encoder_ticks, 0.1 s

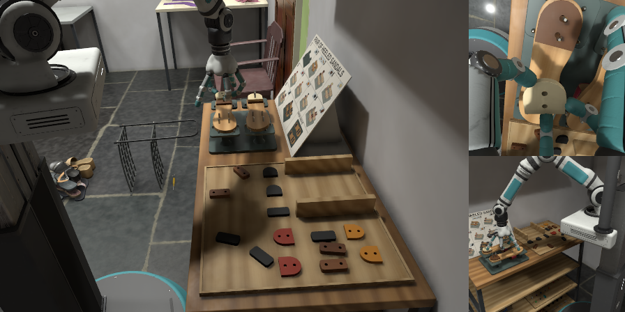R joints -36 47 97 0 36 88, 505 326 934, -1 -1 -100, 62 -79 0, 47, tips 0 -32 134, 97 -31 142, 18 25 133, -19 25 133, -94 -31 143. Torso joints 815. Base. Camera 297 -762 1442, 17 81 -56, 97 -24 -4
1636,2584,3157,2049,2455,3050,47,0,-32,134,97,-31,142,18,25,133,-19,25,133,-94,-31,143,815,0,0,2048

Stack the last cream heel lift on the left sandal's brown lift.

1599,2634,3062,2049,2494,3192,32,0,-29,132,97,-32,142,16,21,132,-16,22,131,-94,-31,142,815,0,0,2048
